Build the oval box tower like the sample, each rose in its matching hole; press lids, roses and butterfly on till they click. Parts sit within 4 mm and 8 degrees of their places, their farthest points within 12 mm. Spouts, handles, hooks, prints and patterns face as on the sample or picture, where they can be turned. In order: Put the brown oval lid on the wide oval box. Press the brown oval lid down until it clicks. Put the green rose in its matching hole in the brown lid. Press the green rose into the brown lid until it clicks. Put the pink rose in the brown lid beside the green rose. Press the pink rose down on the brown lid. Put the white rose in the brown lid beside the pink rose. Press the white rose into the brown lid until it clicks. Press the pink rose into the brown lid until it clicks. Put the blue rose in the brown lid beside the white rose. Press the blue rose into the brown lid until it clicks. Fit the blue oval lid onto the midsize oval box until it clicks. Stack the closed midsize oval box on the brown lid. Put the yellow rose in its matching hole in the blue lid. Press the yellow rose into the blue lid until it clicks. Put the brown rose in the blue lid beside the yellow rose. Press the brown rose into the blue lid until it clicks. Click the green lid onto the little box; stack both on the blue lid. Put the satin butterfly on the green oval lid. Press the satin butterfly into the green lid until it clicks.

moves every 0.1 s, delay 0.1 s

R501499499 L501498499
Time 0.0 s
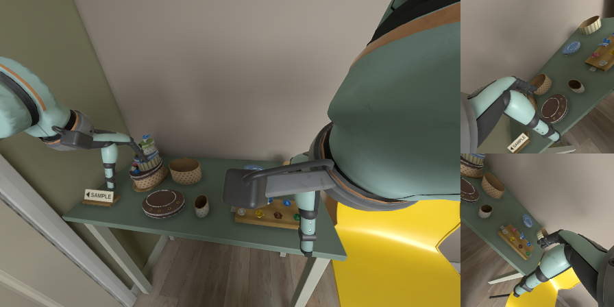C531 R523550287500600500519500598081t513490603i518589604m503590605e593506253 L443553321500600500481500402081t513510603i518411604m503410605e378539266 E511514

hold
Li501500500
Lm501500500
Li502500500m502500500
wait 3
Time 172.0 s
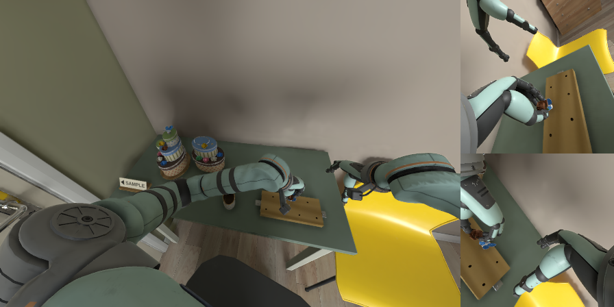C548 R575606309500600501504499600081t513489603i518588605m503589606e625558231 L544625311500600500409500459017t513475604i520445605m505445605e456611309 E527542

L463488530500484501500e476498503
L461487532500485500500
L460487532501485500500
L459486532501485501500
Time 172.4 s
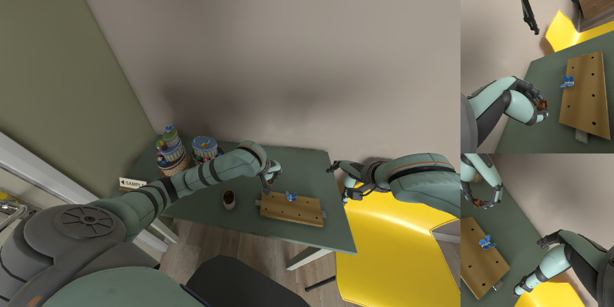C548 R575606309500600501504499600081t513489603i518588605m503589606e625558231 L528620325501600500421500438017t513475604i520445605m505445605e445610310 E527542

L460486532500485501500
L461487532500485501500
L460487533500485500500
L460487532500485500500e477490501
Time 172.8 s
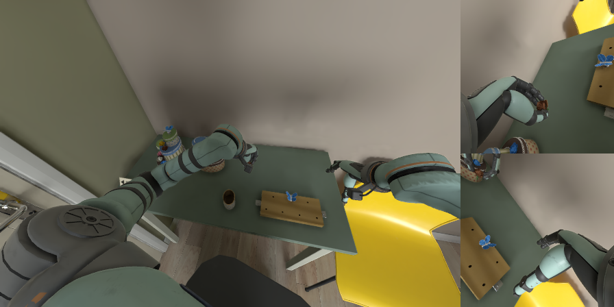C548 R575606309500600501504499600081t513489603i518588605m503589606e625558231 L511615340500600500437500422017t513475604i520445605m505445605e433606313 E527542

L460487532501485501500e480491500
L461487532501485501500
L462487531500485500500
L465488528500485500500
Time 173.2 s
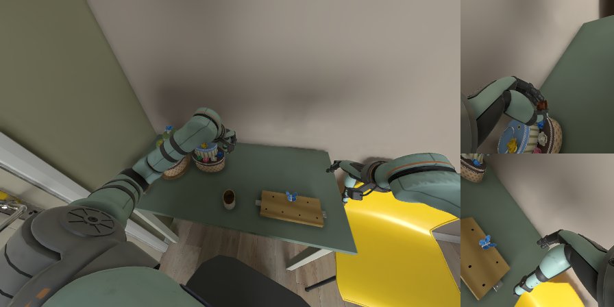C548 R575606309500600501504499600081t513489603i518588605m503589606e625558231 L494609355500600500457500410017t512475604i520445605m505445605e422601313 E527542

L470490524501485501500t500487496i499507498
L474493521501488501500
L478496518500491500500e496498499
L483501513
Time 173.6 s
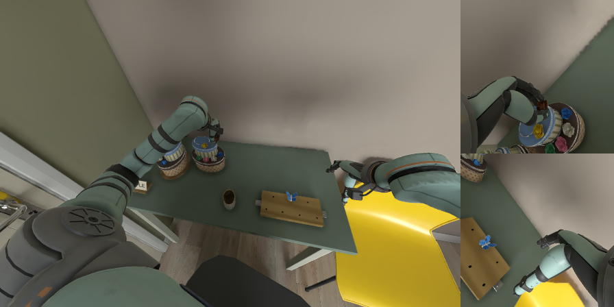C548 R575606309500600501504499600081t513489603i518588605m503589606e625558231 L481606366500600500475500403017t512475604i520445605m505445605e416596313 E527542

L488506508
L494504504501500501500
hold
hold
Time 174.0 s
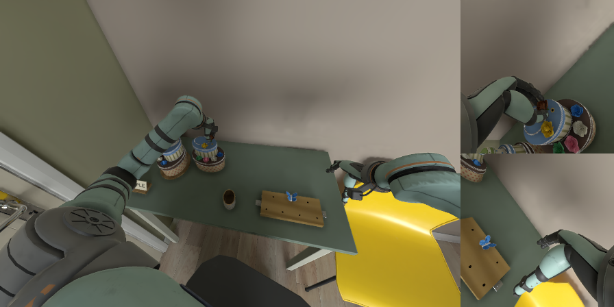C548 R575606309500600501504499600081t513489603i518588605m503589606e626558231 L477608369500600500478500402017t512475604i520445605m505445605e415597312 E527542

L500499498
hold
hold
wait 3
L501498498
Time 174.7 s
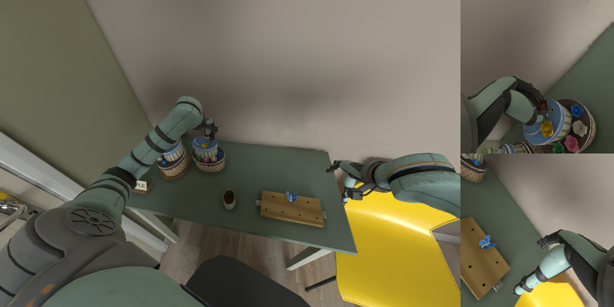C548 R575606309500600501504499600081t513489603i518588605m503589606e625558231 L477608369500600500478500403017t512475604i520445605m505445605e414597311 E527542

L502498498
hold
hold
hold
L500502499
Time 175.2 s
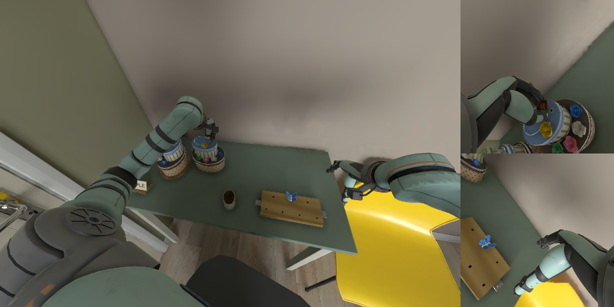C548 R575606309500600501504499600081t513489603i518588605m503589606e625558231 L477608369500600500478500403017t512475604i520445605m505445605e415597312 E527542

L501506500
L501507500
L500506499
L500503499
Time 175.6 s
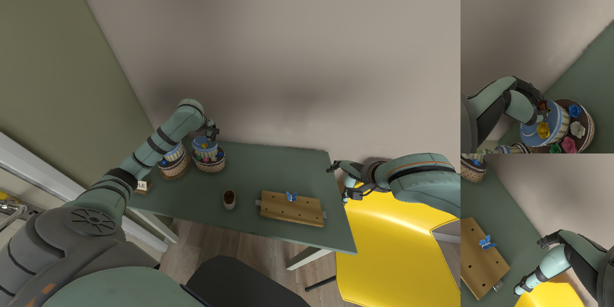C548 R575606309500600501504499600081t513489603i518588605m503589606e625558231 L478611369500600500478500403017t512475604i520445605m505445605e415598311 E527542

L500500499
hold
hold
L500502498t502487497m499507497
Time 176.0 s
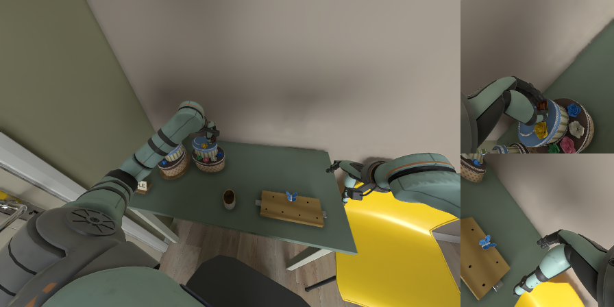C548 R575606309500600501504499600081t513489603i518588605m503589606e625558231 L478612369500600500478500403017t512475604i520445605m505445605e415599310 E527542

L500505498t501490498i499505499m500506498
L500504499t500497499i500502499m500502499
Lt500500499i500499500m501499500
Lt500501499i500498500m500498500
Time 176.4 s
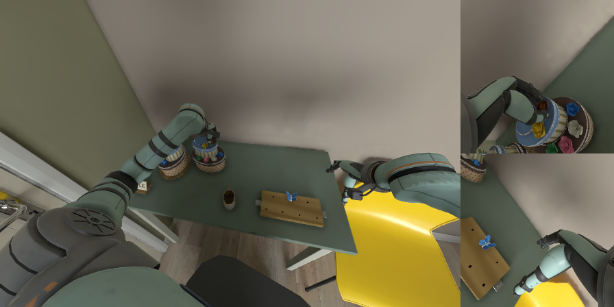C548 R575606309500600501504499600081t513489603i518588605m503589606e625558231 L478614369500600500478500402018t512476604i520445605m505445605e415600310 E527542

Lt500501500i500498500m500498500
Lt500502500i500497500m500497500
Lt500504500i500496500m500495500
Lt500504500
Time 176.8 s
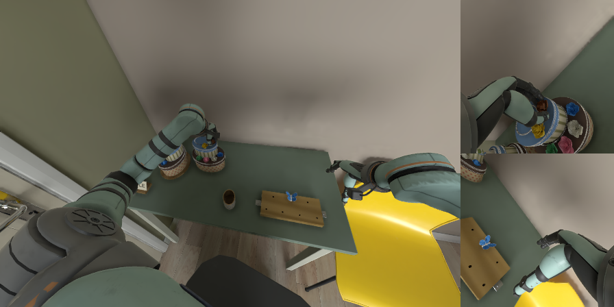C548 R575606309500600501504499600081t513489603i518588605m503589606e625558231 L478614369500600500478500403023t512478604i520443605m505443605e415600310 E527542

Lt500504500i500497500
hold
L500497499
L500492499m500500501
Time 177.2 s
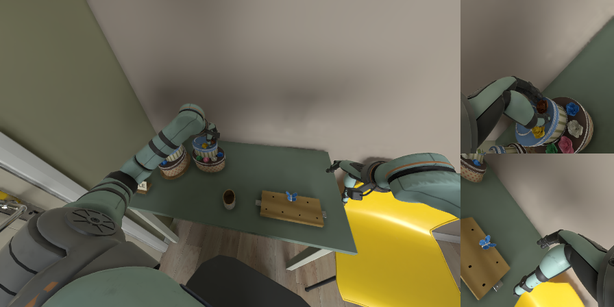C548 R575606309500600501504499600081t513489603i518588605m503589606e625558231 L478614369500600500478500403031t512482604i520439605m505439605e415600309 E527542

L500486499
L500483499
L500482500t501500501
L501487505
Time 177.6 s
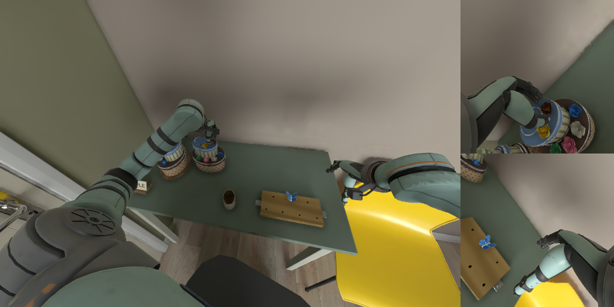C548 R575606309500600501504499600081t513489603i518588605m503589606e625558231 L478610369500600500478500403031t512483604i520439605m505439606e415597311 E527542

L502493510
L503499511
L503502510
L501504505
